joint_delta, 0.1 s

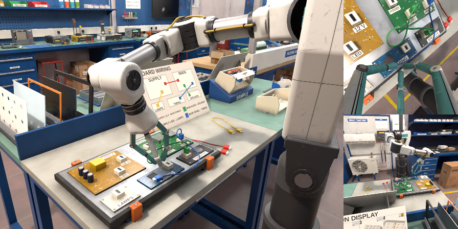R joints 81 15 -101 95 -95 100 72, 370 -33 957, -15 -37 -92, -97 -13 21, 12, tips 0 -15 198, 10 6 197, -10 6 197. Torso joints 482. Base. Camera 58 574 1377, 39 -85 -37, -91 -42 2

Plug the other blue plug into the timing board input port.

R506534508554479464422510t500496502i507503503m493503503
